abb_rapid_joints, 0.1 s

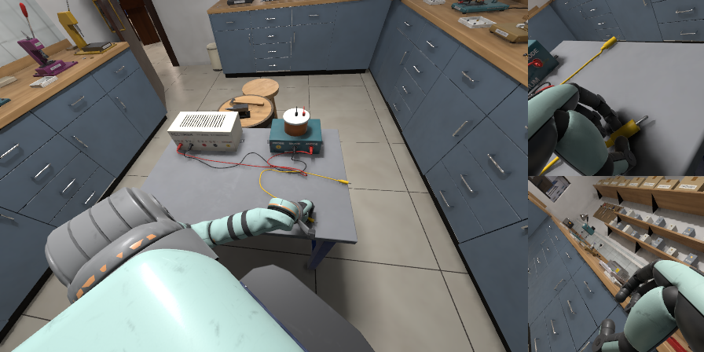R joints 1 32 16 128 44 -57 31, 488 -361 192, 61 8 -79, 79 -7 61, 14, tips 14 21 91, 14 58 92, 6 36 62. L joints 5 26 -32 127 25 -90 85, 377 132 0, 4 -24 -97, -98 -18 0, 1, tips 15 -28 90, 17 -47 91, 6 -36 61. Torso joints 232. Base. Head 40 47. Camera 123 51 588, 41 44 -80, 64 -77 -9
T_ROB_R: MoveAbsJ [1.5,31.8,16.3,128.2,44.2,-57.5,31.3], vmax, fine, tool0;
T_ROB_R: g_MoveTo 13.5;
T_ROB_R: Set_thumb [13.8,20.8,90.8];
T_ROB_R: Set_index [14.2,57.5,91.7];
T_ROB_R: Set_middle [5.6,36.3,62.2];
T_ROB_L: MoveAbsJ [4.5,26.0,-32.4,126.7,24.5,-90.4,85.3], vmax, fine, tool0;
T_ROB_L: g_MoveTo 1.4;
T_ROB_L: Set_thumb [14.9,-27.7,90.0];
T_ROB_L: Set_index [17.1,-47.1,91.3];
T_ROB_L: Set_middle [5.6,-36.3,61.2];
Set_torso [232.1];
Set_base [0.0,0.0,0.0];
Set_head [40.1,47.0];

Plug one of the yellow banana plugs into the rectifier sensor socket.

T_ROB_R: g_MoveTo 14.1;
T_ROB_R: Set_thumb [13.6,20.1,90.7];
T_ROB_R: Set_middle [5.6,36.3,62.3];
T_ROB_L: MoveAbsJ [4.6,25.8,-32.0,127.4,25.2,-91.4,85.3], vmax, fine, tool0;
T_ROB_L: g_MoveTo 0.0;
T_ROB_L: Set_thumb [16.8,-46.1,79.1];
T_ROB_L: Set_index [19.3,-30.1,79.4];
T_ROB_L: Set_middle [5.6,-36.3,58.3];
Set_head [40.0,47.0];
